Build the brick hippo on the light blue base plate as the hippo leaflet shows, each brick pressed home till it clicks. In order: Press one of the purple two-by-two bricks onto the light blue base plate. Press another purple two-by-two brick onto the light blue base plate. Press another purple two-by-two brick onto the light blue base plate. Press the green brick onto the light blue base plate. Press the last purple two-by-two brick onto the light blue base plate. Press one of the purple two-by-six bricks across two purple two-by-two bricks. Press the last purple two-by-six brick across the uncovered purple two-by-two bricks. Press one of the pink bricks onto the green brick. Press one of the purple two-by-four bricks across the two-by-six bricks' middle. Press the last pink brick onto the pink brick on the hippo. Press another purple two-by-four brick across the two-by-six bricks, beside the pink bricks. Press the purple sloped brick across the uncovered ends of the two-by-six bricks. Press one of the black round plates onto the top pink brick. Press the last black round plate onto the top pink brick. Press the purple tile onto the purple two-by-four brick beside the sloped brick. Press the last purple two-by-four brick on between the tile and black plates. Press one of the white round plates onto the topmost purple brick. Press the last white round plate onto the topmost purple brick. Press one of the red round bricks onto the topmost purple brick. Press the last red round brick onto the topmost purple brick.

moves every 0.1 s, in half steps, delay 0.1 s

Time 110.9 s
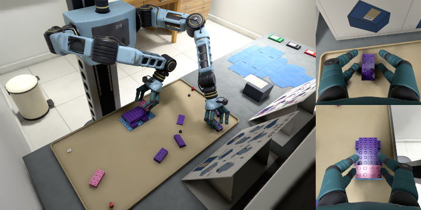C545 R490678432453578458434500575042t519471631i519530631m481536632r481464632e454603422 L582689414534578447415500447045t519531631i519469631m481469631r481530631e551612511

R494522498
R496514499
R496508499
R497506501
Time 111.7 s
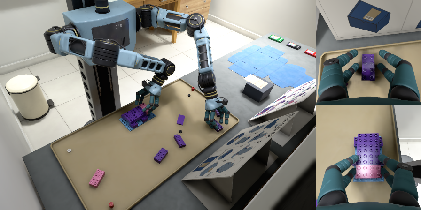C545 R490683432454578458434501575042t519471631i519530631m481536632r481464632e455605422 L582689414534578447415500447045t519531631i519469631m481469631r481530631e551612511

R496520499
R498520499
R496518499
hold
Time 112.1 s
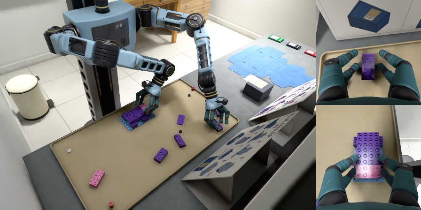C545 R490684432454578458434501575042t519471631i519530631m481536632r481463632e455606423 L581689414534578447415500447045t519531631i519469631m481469631r481530631e551612511

hold
R496506499t500492500i500508500m500462487r500539487 L500502500t500494500i500506500m500506500r500493500
R496498500t500480500i500520500m500472494r500528494 L500502500t500488500i500512500m500512500r500488500
R496496500t500473500i500530500m500484502r500516501 L498502499t500491500i500509500m500509500r500492500
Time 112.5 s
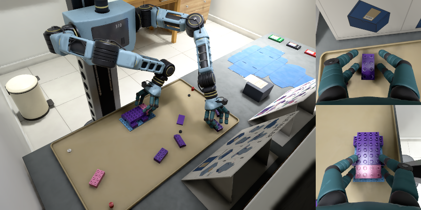C545 R490684432454579458434501575049t519467631i519532631m481536631r481463632e455606422 L581689414534578447415500447041t519528631i519471631m481471631r481528631e551612511

Rt500477500m500489503r500512503 L498500499t500493498i500511497m500511497r500489497
Ri500515499m500493503r500508503 Lt500486495i500523491m500523491r500476490
Rm500497502r500504502 Lt500479490i500533483m500535482r500464481
Rm500501502r500500502 Lt500480490i500530483m500537480r500463479
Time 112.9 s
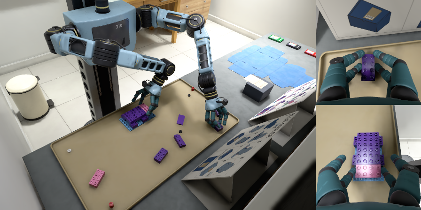C545 R490683432454578458434501575100t519441631i519558631m481537635r481462635e455606422 L582690414533578447415500447009t519514628i519489627m481479630r481521631e551612511

Rt500499500m500506501r500496501 Lt500491496i500515492m500534483r500466483
Rm500510500r500492500 Lt500498500i500504499m500526489r500474489
Rm500514498r500488498 Lt500505502i500494503m500517494r500483494
Rm500516496r500484496 Lt500511504i500485506m500507498r500493498
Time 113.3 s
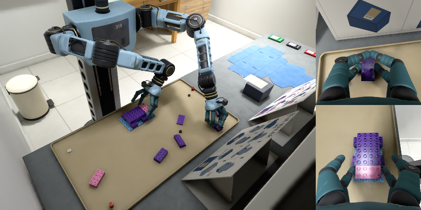C545 R489684432454578458434501575103t519440631i519559631m481544636r481457636e455606422 L582690414534578447415500447000t519509626i519498624m481479630r481520631e551612511

Rm500514496r500486496 Lt500510505i500483507m500503501r500498501
R498486499t500511500i500488500m500499497r500501497 Lm500504501r500497501
R497460497m500494498r500506498 Lt500502502i500493503
R488442476500496500500t500511500i500488500m500492499r500509499 L496482500m500506499r500494499
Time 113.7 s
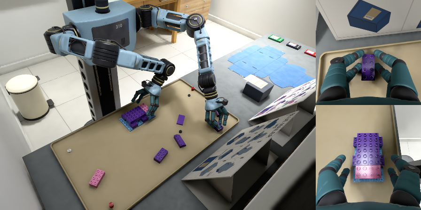C545 R489683432454578458434501575094t519445632i519555631m481554632r481446632e455605422 L582690414534578447415500447021t519520631i519482631m481478632r481522632e551612511

R471442441500490500500t500511500i500488500m500491499r500509499 L493452502m500507499
R455458401500486500500t500511500i500488500m500489500r500511500 L471428502t500499499m500508498r500493498
R442476370500480500500t500511500i500488500m500489500r500511500 L432418503500498500500t500499500r500492498e502450516
R433488353499478502500t500511500i500488500m500488500r500512500 L390422506500496500500m500508498e499444514
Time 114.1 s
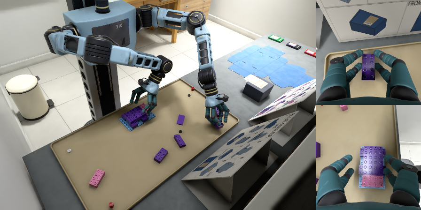C545 R485675422456578456430501571066t519459631i519541631m481543631r481458631e449599417 L580683414534578446415500447022t519519631i519481631m481478632r481522632e551610512

R430496346499476502500t500504500i500495500m500489500r500510500 L357432508500494500500m500509497r500491497
R428498345499476502500t500505500i500495500m500495500r500505500 L337446511502492501500m500510497r500490497
R429498343499474502500t500504500i500497500m500495500r500504500 L328458512502492501500
R429502343500474500500t500508498i500489498m500491498r500509498 L325472513502492501500m500511497r500489497
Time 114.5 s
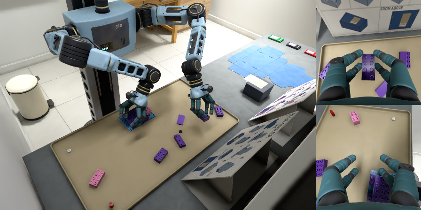C545 R475674398462578451421500562051t519466632i519533631m481533631r481467631e435593404 L558672415535578448417500444021t519519631i519481631m481479632r481522632e551601514

R429506341500474500500t500501500i500499500m500498500r500502500e383516441 L323482512500492500500
R429512341498474499500t500500499i500500501e376540443 L323494512500492500500m500512496r500488496
R427518340497474501500t500498501i500503501e376558449 L324502510500492500500
R427522340497474501500r500498500e386562462 L321512511500492500500m500513496r500487496
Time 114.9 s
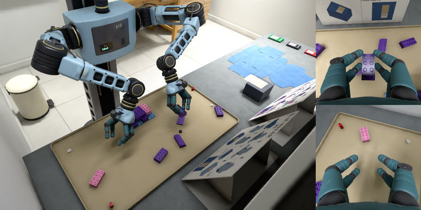C545 R464675373469579447413500550044t519469631i519530631m481530631r481471631e416594395 L531670417538577449420500440021t519519631i519481631m481479632r481522632e548598508

R427524340497474501500e392554475 L323518512502492501500r500487496
R432522355496476500500e412548485 L323524512502492501500m500513495r500486495
R443518377496480500500e430540492 L327524514500492500500m500514495
R459514413496486500500e457530496 L340524512500492500500r500485495
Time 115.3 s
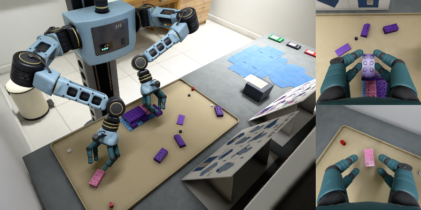C545 R453679349476579443407500538045t519469631i519531632m481531631r481469631e399603390 L503673419540578452423500436021t519519631i519481631m481479632r481521632e538599492

R477506450e477522498 L366518512m500515495r500485495
Re492512499 L406514510499496502500r500484495
L448506507m500516494r500484494
Lr500483494
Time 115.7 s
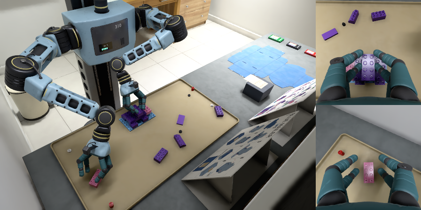C545 R449680340479578441406500534045t519469631i519531632m481531631r481469631e393606390 L483676421542577453425500434021t519519631i519481631m481479632r481521632e524603478

Lm500517494
L499500502r500482494
Lm500518494r500482493
hold
Lm500519494r500481493
Lm500519493
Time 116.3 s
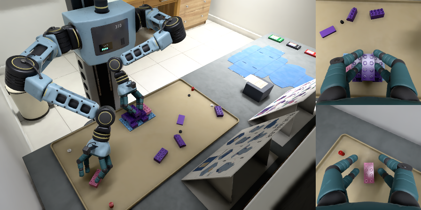C545 R449680340479578441406500533045t519469631i519531632m481531631r481469631e393607390 L481676421542578453425500434021t519519631i519481631m481479632r481521631e522604477

Lm500520493r500480493
hold
Lm500521492r500480492
Lr500479492
Lm500522492
hold
Lm500523492r500478492
R502498505 Lm500523491r500478491
L503498503r500477491
Lm500524491
Lr500476491
Lm500525490
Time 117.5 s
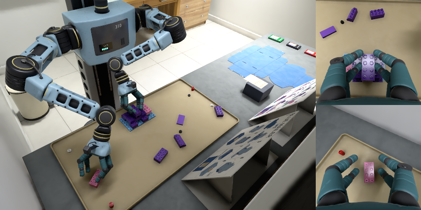C545 R449680340479578440406500533045t519469631i519531632m481531631r481469631e393607390 L482676421542578453425500434021t519519631i519481631m481479632r481521631e522603477

hold
Lr500475490
R501500503 L499500504m500526490
R500514504500498500500 L500508504m500526489r500474490
R500530506 L500514504
R498542506 L500516504m500527489r500474489
R498546506500498500500 L499512502r500473489
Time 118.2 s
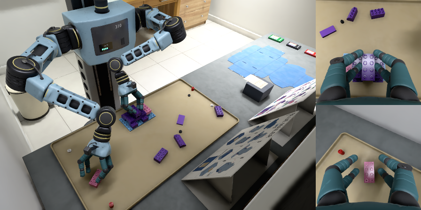C545 R449682340479578440406500533045t519469631i519531632m481531631r481469631e393607390 L482677421542578453425500434021t519519631i519481631m481479632r481521632e522604477

R499538504 L499510504
R499526504 L499510502m500528488r500472488
R499514502 L499514502
L499520502
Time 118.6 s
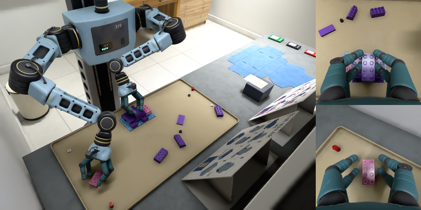C545 R449688341480578440405500532045t519469631i519531632m481531631r481469631e394610389 L482678421542577453425500434021t519519631i519481631m481479632r481521632e522605477

L501524503m500529487r500472488
L501528503r500471488
R502500501 Lm500530487
Lm500530487r500471487
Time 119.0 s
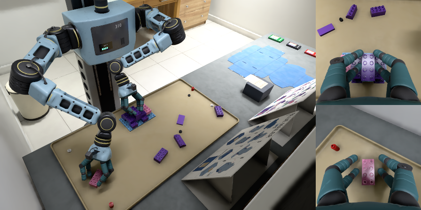C545 R449689341480578440405500532045t519469631i519531632m481531631r481469631e395611389 L482679421542577453425500434021t519519631i519481631m481479631r481520631e522605476

hold
Lm500531487r500470487
Lm500531486
hold
Lm500532486
Lr500469487
Lm500533485r500469486
R501500498
Lr500468486
Lm500534485
hold
Lm500534484
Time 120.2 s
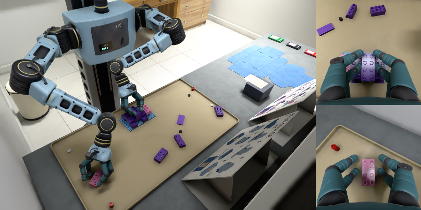C545 R449689340480578440405500532045t519469631i519531632m481531631r481469631e395611389 L482680421542578453425500434021t519519631i519481631m481479631r481520631e522606476

Lm500535484r500467485
Rt500512500i500488500m500488500r500512500 L501514503t500512500i500489500m500524489r500479490
R502502501 L501504503t500523499i500477500m500511494r500491495
Rt500503499i500495499m500495499r500504499 L501498503m500507495r500495496
R501502503t500512496i500482494m500482494r500517495 L499496502m500503497r500499498
Rt500518492i500472487m500471487r500528488 Lt500505500m500500499r500502499
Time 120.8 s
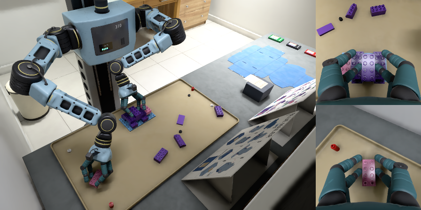C545 R449690340480578440405500532027t519478631i519522631m481524631r481477631e395611389 L482680421541578453425500434060t519539631i519462631m481479629r481522630e522606476

R499498504t500524489i500465481m500463481r500536482 Lm500496500r500505500
Rt500516492i500476486 Lm500493501r500508501
Rt500490505i500516507m500497500r500502501 Lm500489501r500512501
Rt500489506i500517508m500497501 Lm500485502r500514502
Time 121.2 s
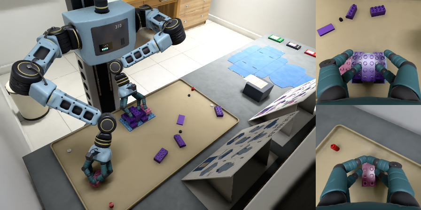C545 R449690340480578440405500532000t519492626i519502624m481521631r481479630e395611389 L482679421542578453425500434067t519542631i519458631m481474630r481527630e522605476

Rt500489505i500517507r500503501 Lm500486501r500512501
Ri500510503m500495500r500505500
Rt500498500m500494499r500506499 Lr500505500
R499494502i500501500m500493499r500507499 L505494504500498500500t500503500i500497500m500494500r500505500
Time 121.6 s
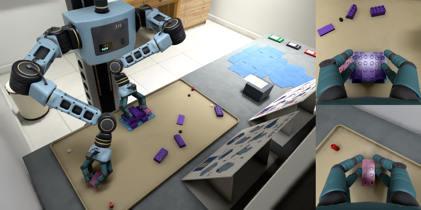C545 R449690340480578440405500532021t519481631i519519631m481522632r481478632e395611389 L482679421542578453425500434067t519542631i519458631m481460631r481540631e522605476

R500468504t500501500m500493498 L527468508500494500500
R504436512500496500500i500499500m500492498r500508498 L558440512500486500500
R519414544500486500500m500491498 L600422520500476500500r500502500
R537408581500474500500m500491497r500509497e481456505 L633418527500468500500
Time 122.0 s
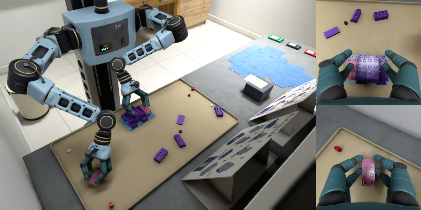C545 R450684341481578440405500531021t519481631i519519631m481522632r481478632e394609390 L487674422544578455428500431072t519544631i519456631m481456631r481544631e525603478

R555416618500462500500m500490497r500510497e487458506 L657426532500462500500
R566422644500454500500e500458506 L667436534500460500500
R571432657500450500500m500489497r500511497e515462506 L671450535501458498500e563472591
R574440662500448500500m500489496r500511496 L672460533501458498500
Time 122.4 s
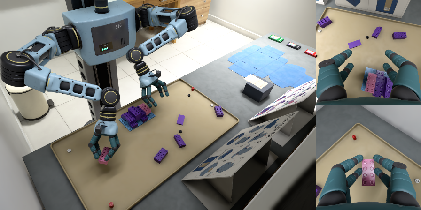C545 R459671359493578437401500511020t519481631i519518631m481522632r481478632e390603390 L511662426551578464443499418073t519545631i519456631m481455631r481545631e537596491

R573452664500446500500m500488496r500512496 L671472535501458498500
R572460666499446502500 L671486535501458498500
R572472666501446503500m500487496r500513496 L673508536501460498500
R574482667502446501500r500513495e587478513 L674528534501460498500
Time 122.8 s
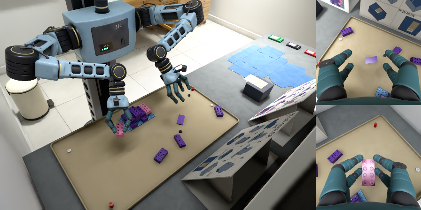C545 R471663384511577437402500482020t519481631i519518631m481521632r481478632e396598391 L538658431558578477463500407073t519545631i519456631m481455631r481545631e545594505

R574504667502446501500m500486495r500514495e602486519 L673554536501460498500
R574524667502446501500e616496526 L671572535499458497500
R572542666502446501500m500485495r500515495 L671586535499458497500
R570550661503448499500 L667588534499460497500
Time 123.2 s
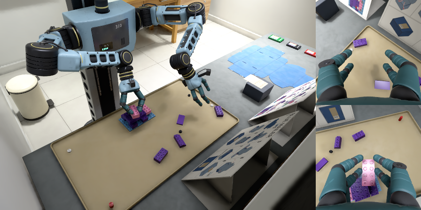C545 R484664409528577443411499455020t519481631i519518631m481521632r481479632e411595394 L566666436562578490484500401073t519545631i519456631m481455631r481545631e550599512

R558554632503458499500m500484495r500516495 L645576531499466497500
R539554597503468499500m500484494 L615560526499474497500
R520546557r500517494 L571536517499484497500
R508536529m500483494
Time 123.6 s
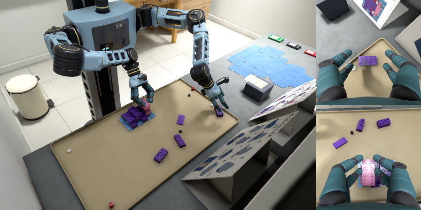C545 R493672429540578451423499437020t519481631i519518631m481521632r481479632e429599399 L588678440562578502503500400073t519545631i519456631m481455631r481545631e551607511

R502522512r500518494 L510506502
Rm500482494
Rm500482493r500519493
Rm500481493
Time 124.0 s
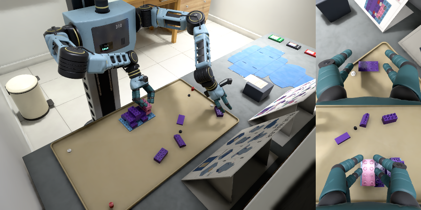C545 R494676431541578452424500435020t519481631i519518631m481521632r481479632e432602400 L591680441563578503505500400073t519545631i519456631m481455631r481545631e551609511

R497500501r500520493
hold
Rm500480493
Rr500521492
Rm500479492
Rr500522492
Rm500478492
Rr500523492
Rr500523491
Rm500477491
Rr500524491
Rm500476491
R496500500r500525490 L496498499
Rm500475490
hold
Rr500526490 L496498500
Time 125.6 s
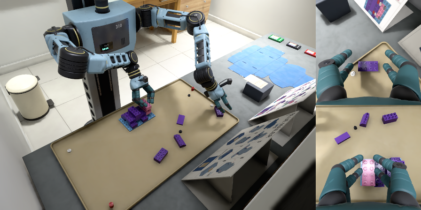C545 R494676432541578453424500435020t519481631i519518631m481521632r481479632e432602400 L591680441563578503505500400073t519545631i519456631m481455631r481545631e551609511

Rm500474490r500526489
hold
Rm500473489r500527489
R497502501500498500500 L497506501
R496508499r500527488 L500522500500498500500
R496512499500496500500m500472488 L501536498
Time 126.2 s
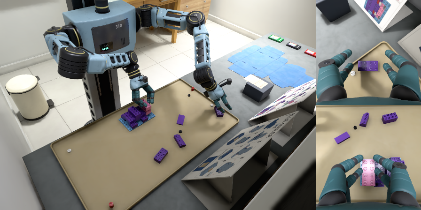C545 R494676432541578453424500434020t519481631i519518631m481521632r481479632e432602400 L591680441563578503505500400073t519545631i519456631m481455631r481545631e551609511

R496512499r500528488 L501544498
R497508501m500471488 L498542499
R497508501 L497532501
R497510501m500471487r500529487 L497520501
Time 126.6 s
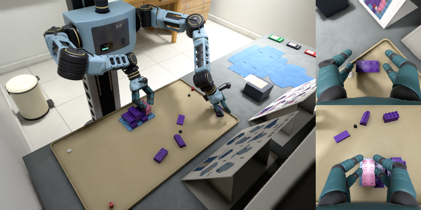C545 R494678431542578453426500433020t519481631i519518631m481521632r481479632e432603400 L591686440563578503506500400073t519545631i519456631m481455631r481545631e550612508

R497514501m500470487 L497510501
R497520501
R497524501r500530486
R497526501m500469486
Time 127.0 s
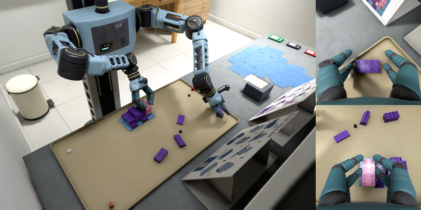C545 R494678431542578453426500433020t519481631i519518631m481521632r481480631e432603400 L591689440563578503505500400073t519545631i519456631m481455631r481545631e550614508

R498522499
Rr500530486
Rm500468485
Rr500531486
Rm500467485
hold
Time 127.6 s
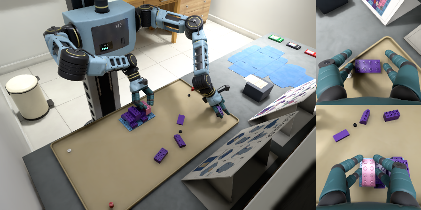C545 R494679431542578453426500433020t519481631i519518631m481521631r481480631e432604400 L591689440563578503505500400073t519545631i519456631m481455631r481545631e550614508

hold
Rm500466484r500532485
L503500499
hold
Rm500465484r500533485
hold
Rm500465483
Rm500464483r500534484
Rt500494500i500506500m500470486r500528487 Lt500494500i500506500m500506500r500494500
R497508501t500485500i500515500m500479490r500518491 L497500501t500488500i500512500m500512500r500488500
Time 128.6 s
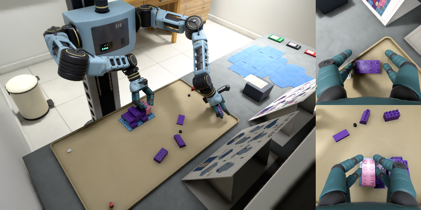C545 R494679431542578453426500433020t519481631i519518631m481521631r481480631e432604400 L591689440563578503505500400073t519545631i519456631m481455631r481545631e550614508

R497498501i500515500m500481491r500516492 L497502501t500488500i500512500m500512500e498494493
R497496501m500484492r500514493 Lt500493500i500507500m500507500r500493500e498494493
Rm500486493r500512494 Lt500496499i500508499m500510499r500490499
Rm500489494r500510495 Lt500489497i500520495m500525495r500476495
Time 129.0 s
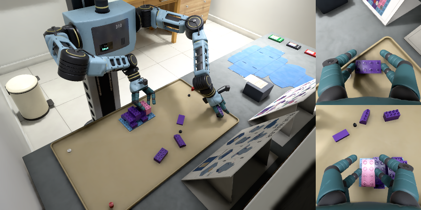C545 R494679431542578454426500433049t519467631i519532631m481521630r481478630e432603400 L591690440563578503506500400050t519533631i519466631m481462631r481538631e550613507

Rm500491495r500509496 Lt500479494i500534488m500539488r500461488
Rm500493497r500506497 Lt500479494i500532487m500542486r500459486
Rm500495498r500504499 Lt500490497i500516494m500537489r500463489
Rm500497499r500502500 Lt500514505i500477508m500508500r500492500
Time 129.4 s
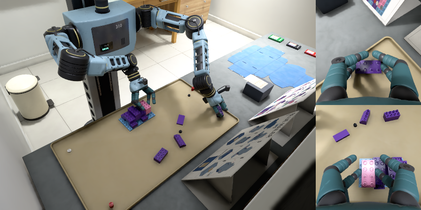C545 R494679431542578453426500433050t519467631i519534631m481521629r481478628e432603400 L591690440563578503506500400000t519513626i519497621m481464631r481537631e549613507

Rm500499500r500500501 Lm500510500r500490500
Rm500502500r500498501 Lm500511500r500488500
Rm500504501r500497501 Lm500513499r500486499
Rm500506501r500495501 Lm500515499r500485499
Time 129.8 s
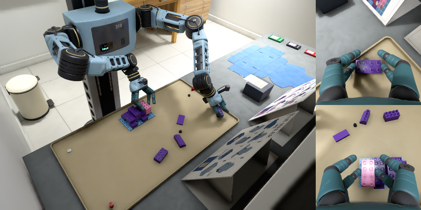C545 R494679431542578453426500433050t519467631i519534631m481522629r481476630e432603400 L591690440563578503506500400039t519528631i519473631m481462632r481538632e549613507

Rm500509502r500493501 Lm500517499r500483498
R498498499m500509502r500493501 Lm500518498r500482498
Rr500494501 Lm500520498r500481498
Lm500521497r500479497
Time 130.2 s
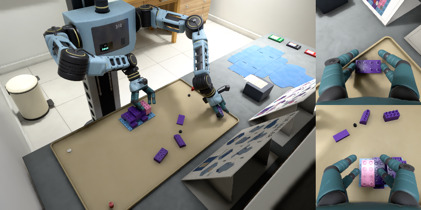C545 R493679431542578453426500433050t519467631i519534631m481531631r481469631e432603400 L591690440563578503506500400042t519529631i519471631m481463632r481537632e549613507

Lm500522496r500478496
Lm500524496r500476496
Lm500525495r500475495
Lm500526495r500474495
R503494497500496500500 L500492500m500527494r500473494
R519472484500484500500 L497462501500502500500m500529493r500471493
R541458462500466500500 L487432499500508500500m500530493r500470493
R565460438502444501500e427462471 L459410495501526498500m500531492r500469492
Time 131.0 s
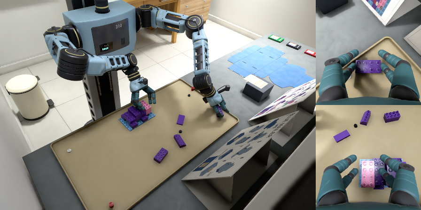C545 R494678431542578454426500432050t519467631i519534631m481533631r481467631e431602400 L591689440563578503505500400042t519529631i519471631m481463632r481537632e550612508

R584474417501426498500e423470472 L429406489499546497500m500532491r500468491
R598486405501414498500e432482476 L401410485500566496500m500533491r500467491
R601492402501410496500e455490484 L388420484500576496500m500534490r500465490
R594498408501414496500e484492496 L387432486500576496500m500536489r500464489
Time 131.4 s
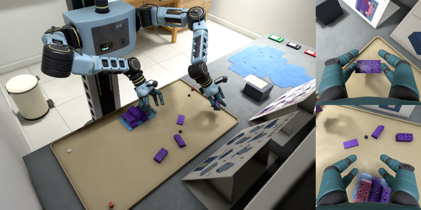C545 R507674420554579472455500411051t519467631i519534631m481533631r481467631e420597396 L583674439563577490485500401042t519529631i519471631m481463632r481537632e552604516

R588500414500422496500e507502503 L392444485499572497500m500537489r500463489
R586504418498428493500e520548497 L397454488499568497500m500538488r500462488
R588512419498430493500e528606494 L400460486499566497500m500539487r500461487
R585524420500430494500e542650503 L398462486497568497500m500540486r500460486
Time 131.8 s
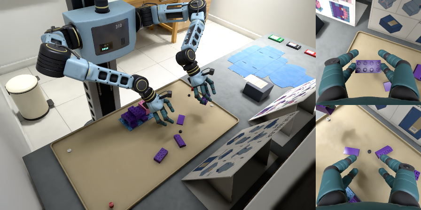C545 R521674407560580499498500400051t519467631i519534631m481533631r481467631e419598395 L566665436556575466448500415042t519529631i519471631m481463632r481537632e553599525

R572534427502436494500 L390464485496574499500m500541486r500459486
R556536440502444494500 L381468485496580499500m500542485r500459485
R534526464504462495500 L375472485496584499500r500458485
R517516485501478496500 L370480486494588498500m500543485r500457485e499494523
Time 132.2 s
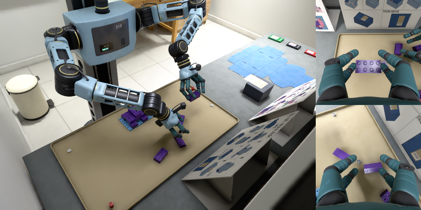C545 R534678394558579520533500406051t519467631i519534631m481533631r481467631e427618397 L549659433540574446419500441042t519529631i519471631m481464632r481537632e553597532

L368496485494588498500m500544484r500457484
L367514484494588500500r500456484
L366528486496588500500m500545484r500455484
L368536487495590502500
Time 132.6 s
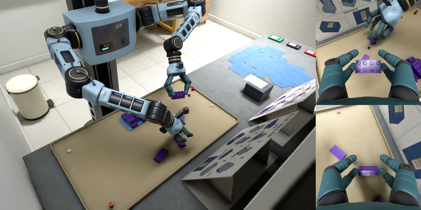C545 R536680392557578526542500409051t519467631i519534631m481533631r481467631e432623400 L528658431512572432401501484042t519529631i519471631m481464632r481536632e553597534

L370540487495590502500e495492448
L370542487494590504500e492492432
L370542486494588504500e490500421
L373542484494586504500e494530418
